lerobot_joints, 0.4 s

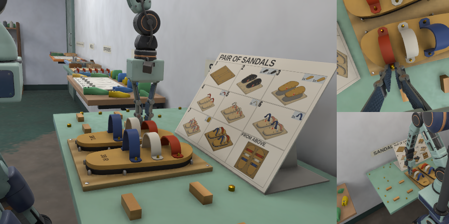R joints -5 34 -5 125 8 21 82, 420 -2 52, 0 0 -100, -100 1 0, 12. Torso joints 397. Base. Camera 122 -788 283, 42 88 -23, 91 -42 5
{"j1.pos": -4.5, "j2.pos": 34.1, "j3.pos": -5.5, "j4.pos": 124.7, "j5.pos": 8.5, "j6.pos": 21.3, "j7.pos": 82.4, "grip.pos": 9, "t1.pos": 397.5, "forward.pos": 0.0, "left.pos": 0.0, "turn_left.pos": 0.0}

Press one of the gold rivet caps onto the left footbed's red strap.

{"j1.pos": -4.5, "j2.pos": 34.0, "j3.pos": -5.5, "j4.pos": 124.6, "j5.pos": 8.4, "j6.pos": 21.4, "j7.pos": 82.4, "grip.pos": 19, "t1.pos": 397.7, "forward.pos": 0.0, "left.pos": 0.0, "turn_left.pos": 0.0}
